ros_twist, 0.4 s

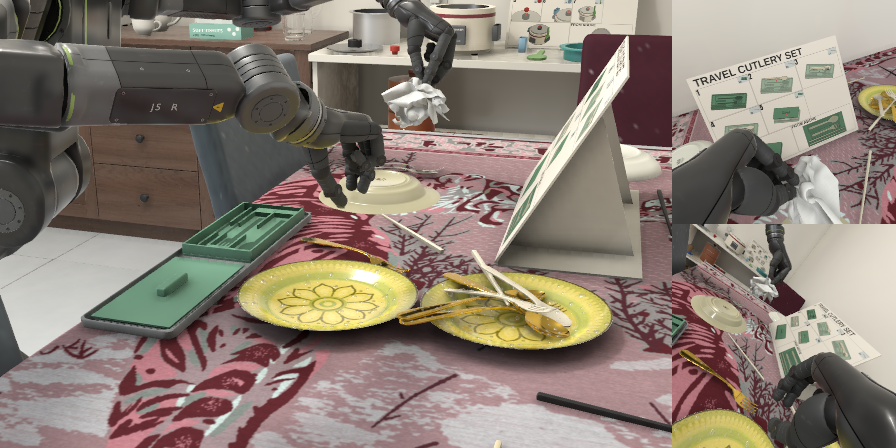R 459 -254 888, 21 27 -94, 57 75 34, 18, tips 15 30 125, 23 63 125, 6 64 125, -10 40 66, -21 39 59. L 579 153 954, -12 -41 -91, -95 30 0, 0, tips 15 -42 125, 25 -51 126, 3 -46 125, -10 -43 56, -22 -42 51. Base. Camera 479 -1302 1197, -3 95 -32, 100 3 -1

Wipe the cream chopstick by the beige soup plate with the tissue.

right_twist: {linear: {x: 0.000, y: 0.000, z: 0.000}, angular: {x: 0.00, y: 0.00, z: 0.00}}
right_gripper: {position: 0.018}
right_thumb: {thumb_x: 0.000, thumb_y: 0.000, thumb_z: 0.000}
right_index: {index_x: 0.000, index_y: 0.000, index_z: 0.000}
right_middle: {middle_x: 0.000, middle_y: 0.000, middle_z: 0.000}
right_ring: {ring_x: 0.000, ring_y: 0.000, ring_z: 0.000}
right_little: {little_x: 0.000, little_y: 0.000, little_z: 0.000}
left_twist: {linear: {x: 0.000, y: 0.000, z: 0.000}, angular: {x: 0.00, y: 0.00, z: 0.00}}
left_gripper: {position: 0.000}
left_thumb: {thumb_x: 0.000, thumb_y: 0.000, thumb_z: 0.000}
left_index: {index_x: 0.000, index_y: 0.000, index_z: 0.000}
left_middle: {middle_x: 0.000, middle_y: 0.000, middle_z: 0.000}
left_ring: {ring_x: 0.000, ring_y: 0.000, ring_z: 0.000}
left_little: {little_x: 0.000, little_y: 0.000, little_z: 0.000}
cmd_vel: {linear: {x: 0.000, y: 0.000}, angular: {z: 0.000}}
